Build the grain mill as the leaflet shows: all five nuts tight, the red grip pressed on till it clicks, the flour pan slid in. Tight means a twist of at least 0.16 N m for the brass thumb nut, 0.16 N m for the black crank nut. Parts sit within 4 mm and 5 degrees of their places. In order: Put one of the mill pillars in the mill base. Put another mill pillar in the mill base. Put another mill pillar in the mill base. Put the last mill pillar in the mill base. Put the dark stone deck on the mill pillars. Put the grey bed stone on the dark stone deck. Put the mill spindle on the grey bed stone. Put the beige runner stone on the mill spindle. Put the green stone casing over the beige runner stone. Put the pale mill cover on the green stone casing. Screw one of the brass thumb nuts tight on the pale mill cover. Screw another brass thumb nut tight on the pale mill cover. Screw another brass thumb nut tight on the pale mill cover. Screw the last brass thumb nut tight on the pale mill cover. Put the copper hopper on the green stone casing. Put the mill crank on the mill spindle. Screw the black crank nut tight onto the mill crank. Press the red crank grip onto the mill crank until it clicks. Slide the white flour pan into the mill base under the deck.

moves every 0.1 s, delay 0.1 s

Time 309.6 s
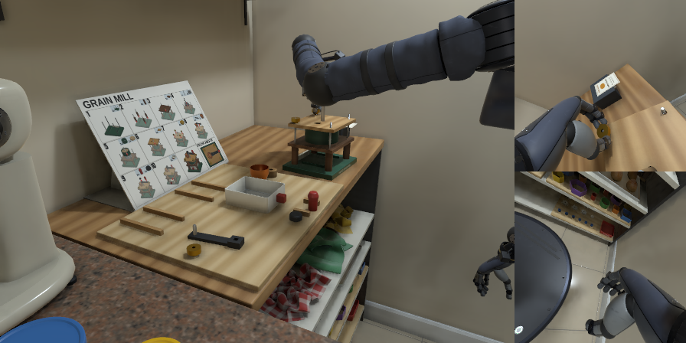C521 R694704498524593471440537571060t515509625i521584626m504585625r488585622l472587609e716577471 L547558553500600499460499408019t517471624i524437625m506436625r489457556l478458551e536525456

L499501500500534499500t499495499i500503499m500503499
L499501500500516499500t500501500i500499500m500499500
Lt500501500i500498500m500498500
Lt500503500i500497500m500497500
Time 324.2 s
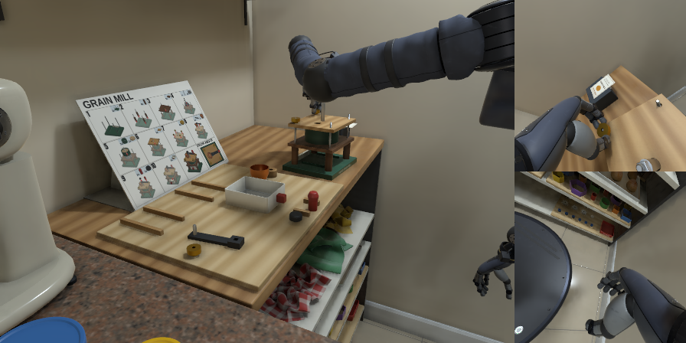C521 R694704498524593471440537571060t515509625i521584626m504585625r488585622l472587609e716577471 L547558553500600499443499418019t516469623i524435625m506436624r490459557l479459552e536523456

L500500500500532499500t500493498i499505499m500504499
L500500500500514500500t500501500i500499500m500499500l500500501
L500500499t500501500i500498500m500498500r500500501l500501501
Lt500501500i500498500m500498500
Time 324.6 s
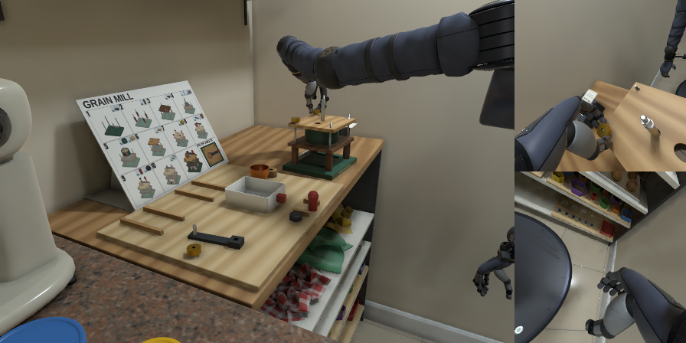C521 R694704498524593471440537571060t515509625i521584626m504585625r488585622l472587609e716577471 L547558553500600500417500445021t517471624i524434626m506435624r491459557l478459552e543518467

hold
hold
L500500500500486500500
L500500500500467500500e477514469
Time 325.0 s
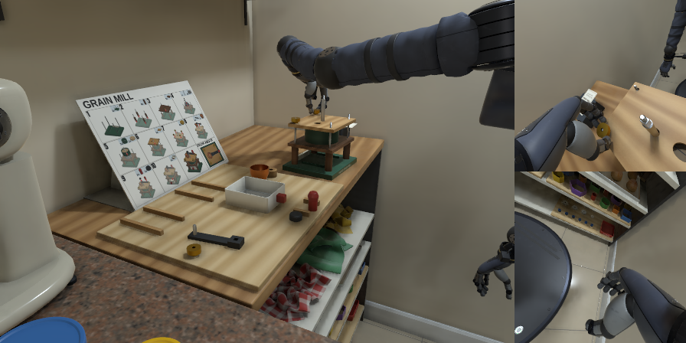C521 R694704498524593471440537571060t515509625i521584626m504585625r488585622l472587609e716577471 L547558553500600499418499443024t516472624i524432625m506433624r491459558l478460552e543518467

L499499498500457500500m500501500
L500499498501455500500
L502500500501454500500e494520481
L502501501500452499500e508532493
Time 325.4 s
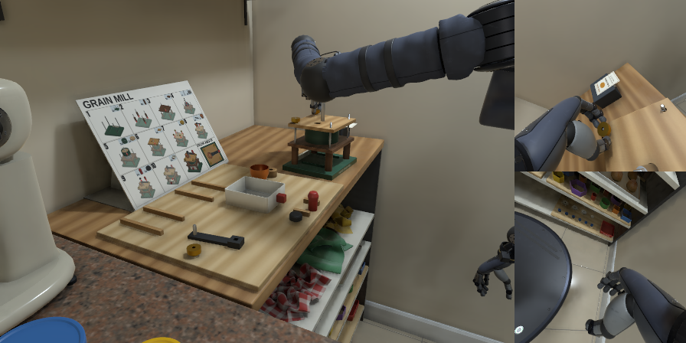C521 R694704498524593472440537571060t515509625i521584626m504585625r488585622l472587609e716577471 L547558552499600499467499405024t516472624i524432626m506433625r491459558l478460552e534523454

L500500501500448499500e514527503
L499499500500446500500m500501499
L500499500500445501500t499502501i500503500m501501501r500501506l501501506e515501519
L501500501499444501500t499499500i500502500m501500501r499501508l501501507
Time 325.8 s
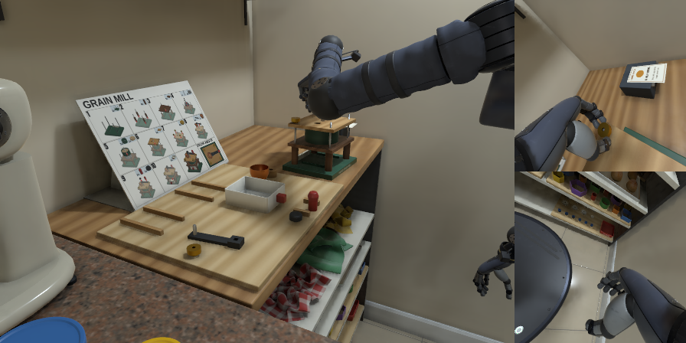C521 R694704498524593471440537571060t515509625i521584626m504585625r488585622l472587609e716577471 L547558552501600500543500410024t516473624i524432625m506435624r491459558l478460552e538533454

L501499502499447501500t500491498i499505499m500503500r499500506l501501505e525493532
L501500501499482500500t501480494i499509497m499508497r500499499l500499499
L500500500499525500500t503476493i499511497m499510496r500500497l500500497
L498500499499549500500t504478493r500500497
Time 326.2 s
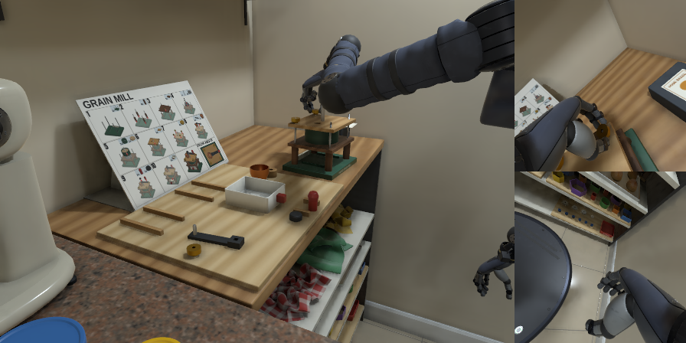C521 R694704498524593471440537571060t515509625i521584626m504585625r488585622l472587609e716577472 L548558553500600500577500437020t514471624i523436625m506437625r490459563l479460557e545532463

L498500499500555500500t503478493r500500497l501499498
L499500500500554500500t501479493i498511497l501499498
L500500501500551500500t500481494m500507497r500499497l501499498e487488490
L500500501500549499500t500483495i498511497r500499497l500500498e489479498
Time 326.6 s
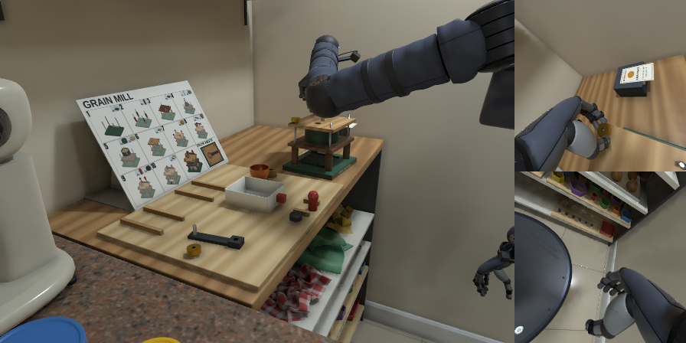C521 R694704498524593471440537571060t515509625i521584626m504585625r488585622l472587609e716577472 L547558552499600499510499401018t515470624i524435625m505438624r490459560l479460554e537532453

L499500500500547499500t500483495i498509497m500506498l500500498e495477507
L499500500500546499500t500485495m501505498r500499498l500500498
L499500500500546499500l500499498
L499500500500546499500t500487496i499509498r499499499
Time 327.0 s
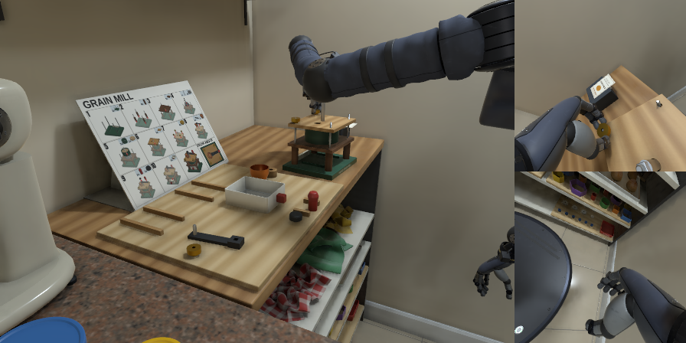C521 R694704498524593471440537571060t515509625i521584626m504585625r488585622l472587609e716577471 L547558553500600499444499417019t515470624i524435625m506437625r490458557l479459552e536524456

L500500500500533499500t500486496r499499499
L500500499500515500500t500485495i499510497m500507497
hold
L500500499500500500500t500486496i498509497m499506498
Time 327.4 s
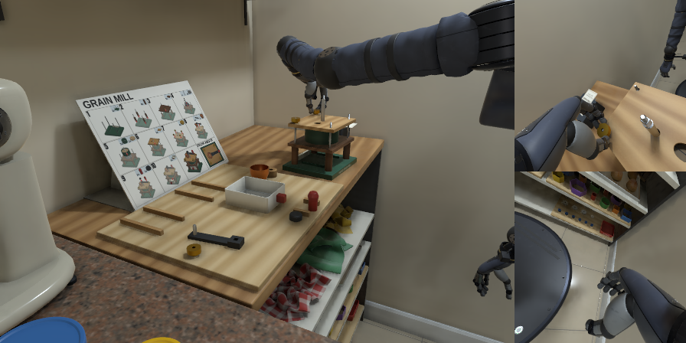C521 R694704498524593471440537571060t515509625i521584626m504585625r488585622l472587609e716577471 L547558553500600500416500445019t514470624i524435625m507437625r490457556l478459551e543518467

Lt501487496i498508498
Lt500494499i499503499m500503499
Lt501500500i501500500m501500500
Lt500502500i501498500m501498500
Lt500502500i500498500m500497500
Lm500498500
L500500499500499500500t500501500
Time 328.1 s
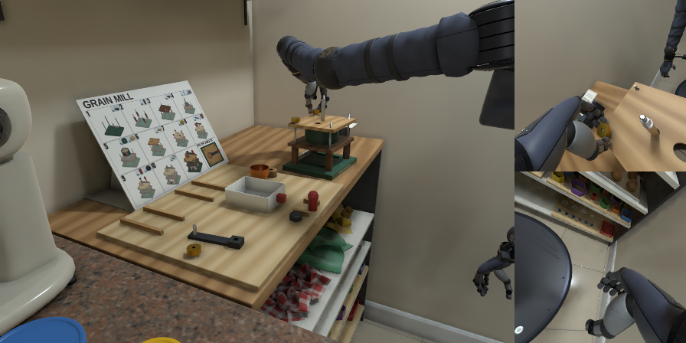C521 R694704498524593471440537571060t515509625i521584626m504585625r488585622l472587609e716577471 L547558553500600500417500445023t514472624i525433625m507434625r490457556l478459551e543518467

L500500500500486500500
L500500500500468500500e478514471
L499500499500457500500r500500501l500500501
L500500498500454500500
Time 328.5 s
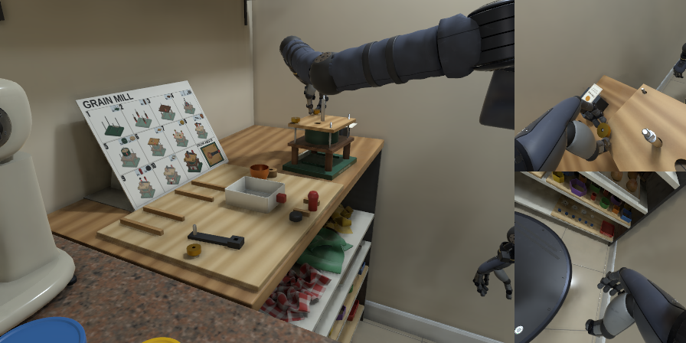C521 R694704498524593471440537571060t515509625i521584626m504585625r488585622l472587609e716577471 L547558553500600499431499427025t514473624i524433625m507433625r490457556l478459551e539521461

L501500500500454500500e494518481
L501500501500452500500e508530493
L501500501500449500500e513527502
L500499500500446500500t501501500r500500502l501502502
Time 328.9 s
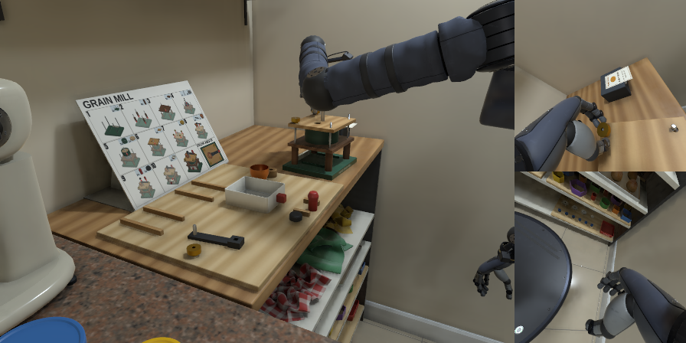C521 R694704498524593471440537571060t515509625i521584626m504585625r488585622l472587609e716577472 L547559552500600499494499400025t514473624i524432625m507433625r490457557l478458552e536530452

L500499500500445500500i500502500m500502500r500502509l501502508
L501499501500444500500t501498500i500501500m500501500e520495527
L501500501499447501500t501491498i499504499m500503499r500501505l500500504
L500500501499481501500t501500500i500502500m500501500r500500502l500500502
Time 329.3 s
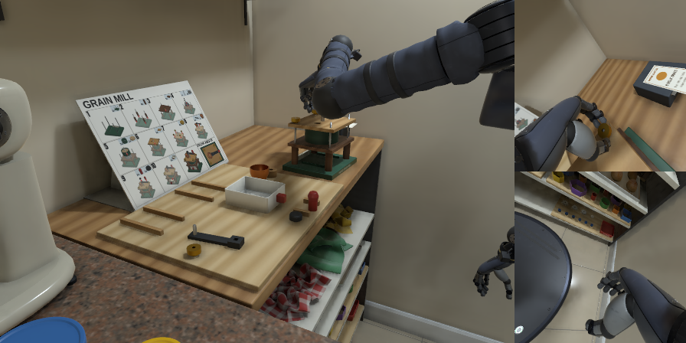C521 R694704498524593471440537571060t515509625i521584626m504585625r488585622l472587609e716577471 L547558552501600500568499427025t514474624i524434625m507434625r490459564l479461558e542533459

L501501501499525501500t502491498i499504499m500503499r500500499l500500499
L498501499499549500500t502485496i499507499m499507498r500500497l501500498
L497501497499555499500t502478493i499509497m499510496
L497500498500554500500r500500497l501499497e482493481
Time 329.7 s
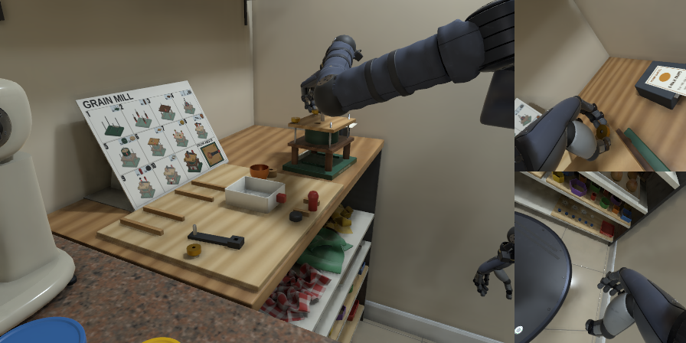C521 R694704498524593471440537571060t515509625i521584626m504585625r488585622l472587609e716577472 L548558553500600500556500417021t516472624i523437625m506436625r490459564l479461558e541533457

L498500500500551500500t499480493i499511496m500510496r500500497e486487489
L498500500500549499500t498480494l500500498e490481498
L497500500500547499500i498510497r500500497l500500498e496478507
L497500500500546499500l500500498
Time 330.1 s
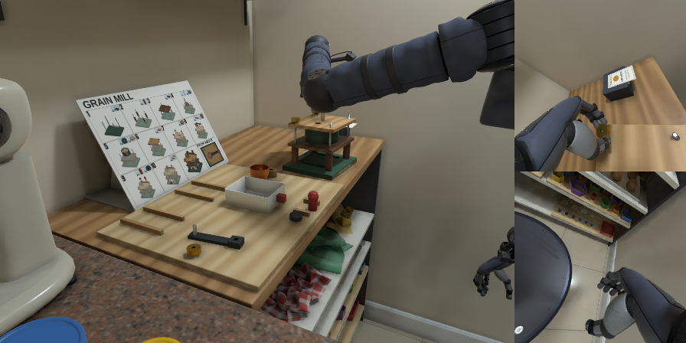C521 R694704498524593471440537571060t515509625i521584626m504585625r488585622l472587609e716577471 L548558552500600499483499402018t517470624i524437624m506436624r490459561l479460555e535527453

L497500500500546499500
L497500501500546499500t498483495i498509498m499509497r500500498l500500498
L498500501501533499500t499493498i499504499m500504499r500500499l500500499
L499500501501515499500t500501500i500500499m501500500r500500501l500500501
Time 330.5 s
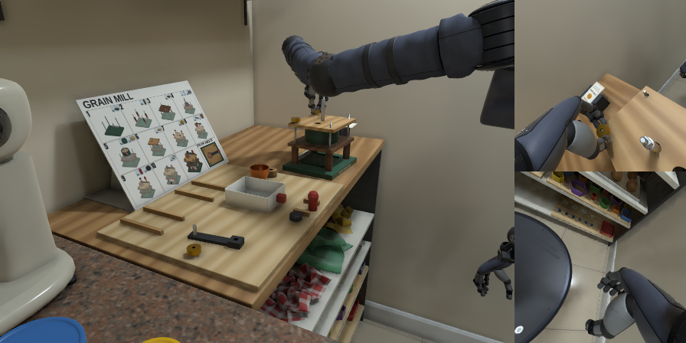C521 R694704498524593471440537571060t515509625i521584626m504585625r488585622l472587609e716577472 L547558552500600499425499434019t517470624i524436625m506436625r490459559l478460553e541520463

Lt500502500i500498500m500498500
Lt499502500i500498500m500498500
Lt499501500i500499500
L500500500
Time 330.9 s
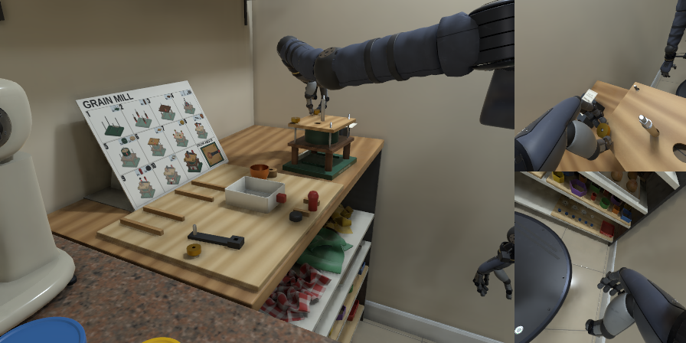C521 R694704498524593471440537571060t515509625i521584626m504585625r488585622l472587609e716577472 L547558553500600500417500444023t517472624i524434625m507434625r490460559l478460554e543518467

L500500500500487500500
L500500500500468500500e477513470
L499500498500456500500
L501500498500453500500e484517471
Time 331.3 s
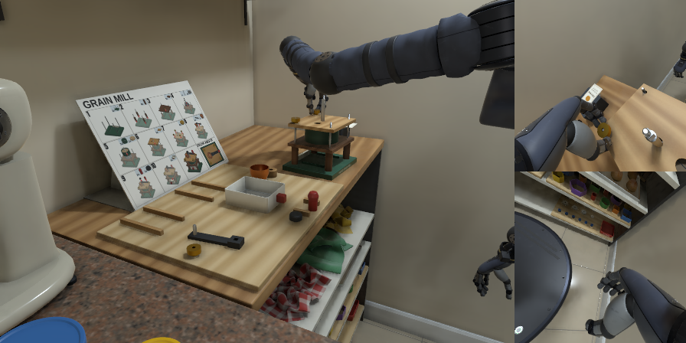C521 R694704498524593471440537571060t515509625i521584626m504585625r488585622l472587609e716577472 L547558553500600499431499427025t517473624i524433625m507433625r490460560l478460554e539521461

L501500499500453500500e498527483
L501500501500451499500i500502500e506526493
L500499501500449500500i500502500
L500499501500448500500
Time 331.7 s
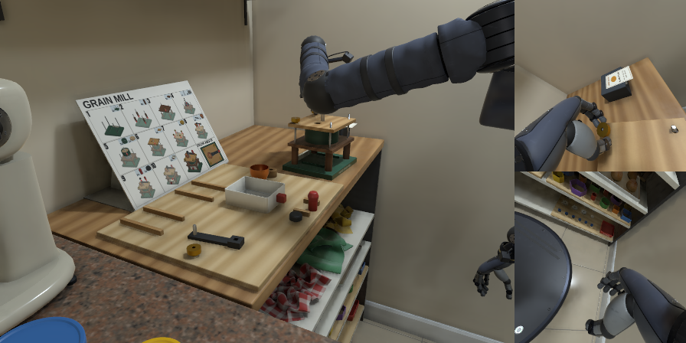C521 R694704498524593471440537571060t515509625i521584626m504585625r488585622l472587609e716577471 L547559552500600499496499400025t517473624i524433625m507433625r490460560l478460554e536530452

L500500500500446500500t498498500i499500500m500502500r500500507l501501506
L500501500499445501500t499497500i499501500m500501500r500500506
L501500501499447501500t500488497i499505499m500505498r500500503l501500503
L501500501499481501500t502480494i499509498m499508497r500500497l500500497
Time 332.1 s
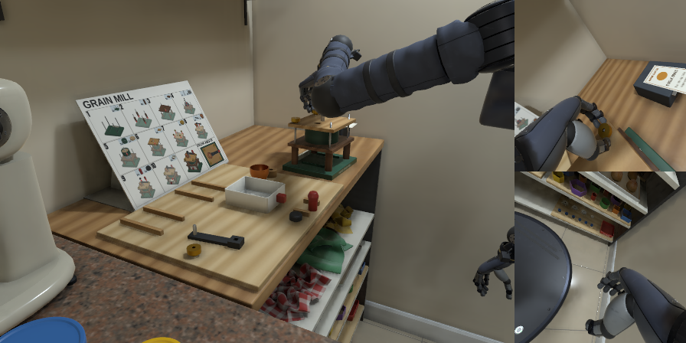C521 R694704498524593472440537571060t515509625i521584626m504585625r488585622l472587609e716577471 L547558552501600500568499427024t514473624i524434625m507434625r490460565l479461559e542532459

L500501501499525501500t503477492i499510497m499509496r500500497l501500497
L498501499499550500500t503478493i499510497m500509497r500500497l501500497
L498500499499555500500r500500497l501499498e478495475
L499500500500553500500i498511497l500500498
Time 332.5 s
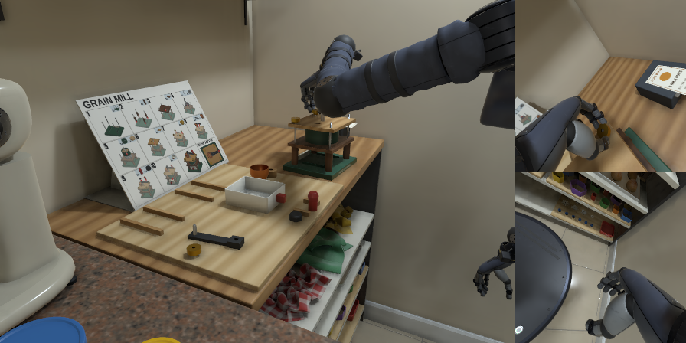C521 R694704498524593471440537571060t515509625i521584626m504585625r488585622l472587609e716577471 L547558552500600500556500417019t515470624i524436625m506436624r490460562l479461556e541533457

L499500501500551499500r500500497l500500498e487488490
L500500500500550499500t500480494r500499497l500500498e490481498
L500500500500548499500e496478507
L499500500500547499500t501482494i498510497l500499498
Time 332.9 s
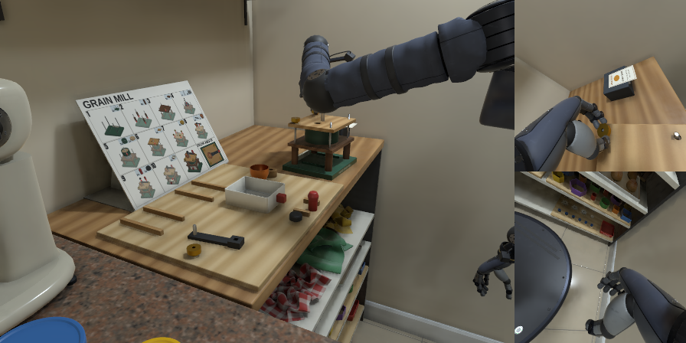C521 R694704498524593471440537571060t515509625i521584626m504585625r488585622l472587609e716577471 L547558552500600499483499401019t515470624i524435625m506436624r490460559l479460553e535528452

L499500500500547499500t501483494m500508497r499499499
L499500500500546500500t501487496i498508498m500507498
L500500500501533500500t500494498i499504499m500503499r500499500
L500500499500514499500t500501500i500499500m500499500r501501501l500501501
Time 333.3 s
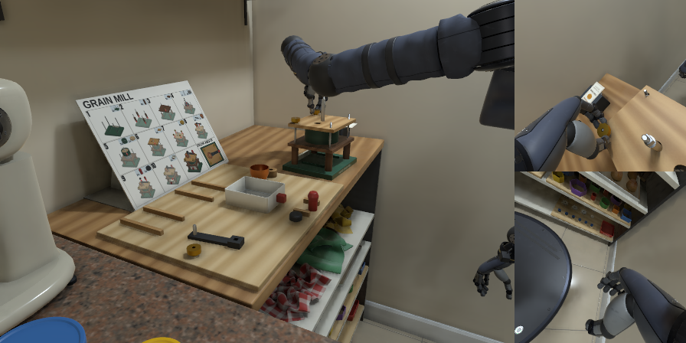C521 R694704498524593471440537571060t515509625i521584626m504585625r488585622l472587609e716577471 L547558553500600499430499429019t515469624i524435625m506436625r490459557l479459552e541520464

Lt500501500i500498500m500498500
L500501499500500500500t500502500i500497500m500497500
hold
L500500500
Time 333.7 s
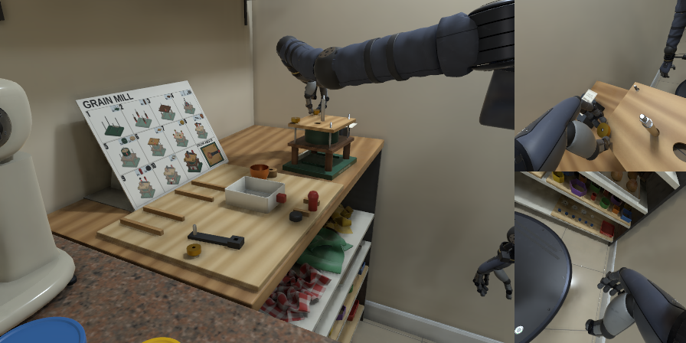C521 R694704498524593471440537571060t515509625i521584626m504585625r488585622l472587609e716577471 L547558553501600500417500445024t515472624i524433625m506433625r491459558l478460552e543518467

L499500500500486500500
L500500500500467500500e477514470
L499500499500456500500t500501500m500501500r500500502l501500502
L501499498500454500500l501500503e484515472
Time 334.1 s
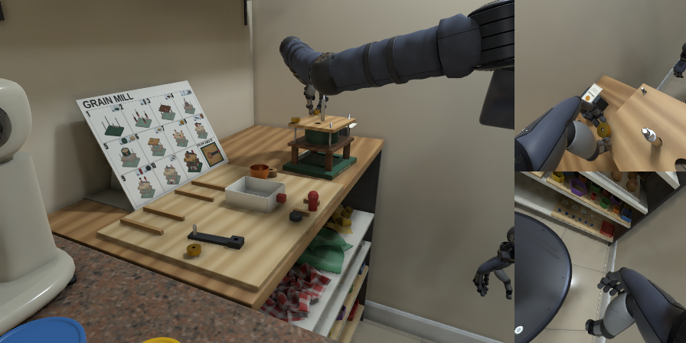C521 R694704498524593471440537571060t515509625i521584626m504585625r488585622l472587609e716577471 L547559553500600499432499427026t515473624i524432625m506432625r491459558l478460553e539521461

L502500499500453500500r499499504l501501503e498526483
L501499501500451500500i500501500r499500504l500501502e506526492
L500499501500449500500r499500504l500500502
L500500501500448500500r500500502l500500502
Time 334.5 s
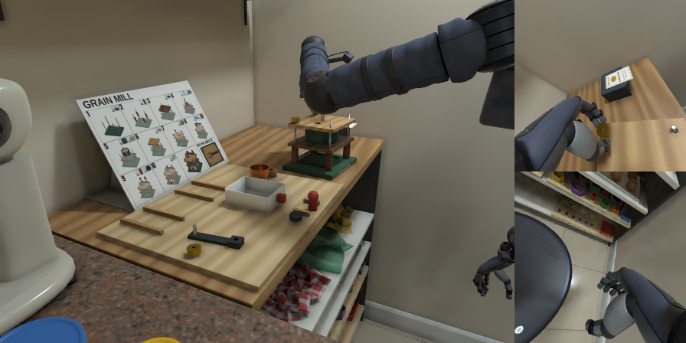C521 R694704498524593471440537571060t515509625i521584626m504585625r488585622l472587609e716577471 L547559552500600499495499400026t515473624i524431625m506433625r490459562l479461556e536530452

L500501500500446500500t500499500i500503500m500502500r500500503l500500503
L500500500500445501500t500496500i500505500m500504500
L501500501499447501500
L501500501499481501500t501499500i499501500m499500500
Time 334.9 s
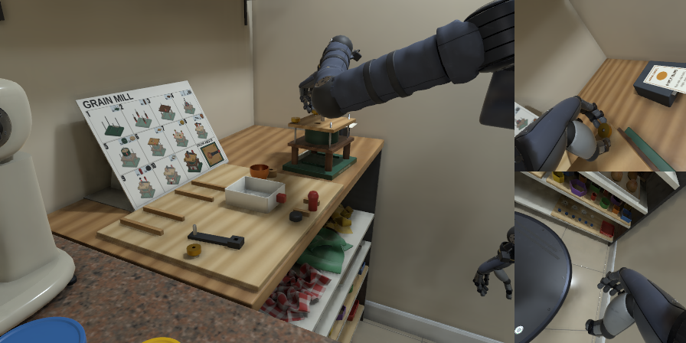C521 R694704498524593472440537571060t515509625i521584626m504585625r488585622l472587609e716577472 L547558552501600501568500427024t515473624i524434626m506435625r490459565l479461559e542533459

L500500501499525501500t502490498i499504499m500502499r500500499l500499499
L498501499499549500500t503482495i498508497m500507497r500500497l501500497e475498473
L498500498499555499500t502478492i499510496m500509496l501499497
L498500499500553499500t500478493i499511497m500510497r500500497
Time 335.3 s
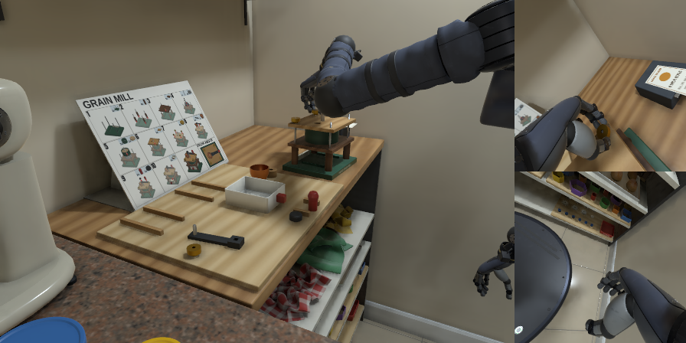C521 R694704498524593471440537571060t515509625i521584626m504585625r488585622l472587609e716577471 L547558553500600500556500417020t516472624i524436625m506436625r490459565l479461558e541533457

L499500500500550500500t498480493i498513496m500510496r500500497l501499498e488490489
L499500500500549500500l500500498e490480498
L499500500500548499500t498481494i498511497r500500497l500500498e495476506
L498500500500546499500t499483495i498510497m500509497l500500498
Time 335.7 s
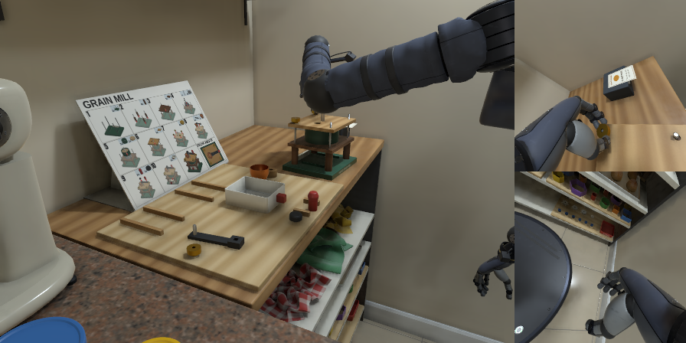C521 R694704498524593471440537571060t515509625i521584626m504585625r488585622l472587609e716577471 L547559553499600499492499400019t516470624i524436625m506436625r490459562l479460555e535528453

L498500500500546499500t498484495i498509497m500508497r500499497l500499498
L498500500500546499500t498486496m500507498l500499498
L499500500500533499500t497487496i498508497r500499498l500499498
L499499500500515499500i499508498r500499498
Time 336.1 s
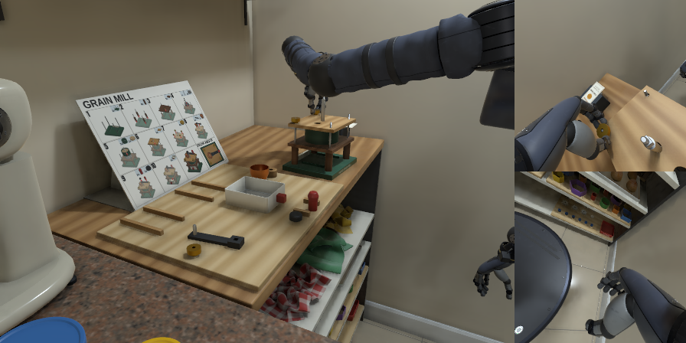C521 R694704498524593471440537571060t515509625i521584626m504585625r488585622l472587609e716577471 L547559553500600499424499434019t516470624i524436625m506436625r490459558l479459552e540520463

Lt497487496l500499499
hold
Lt498489497i498507498m500506497r499499499
L499500500t499495499i499503499m500503499r500499500
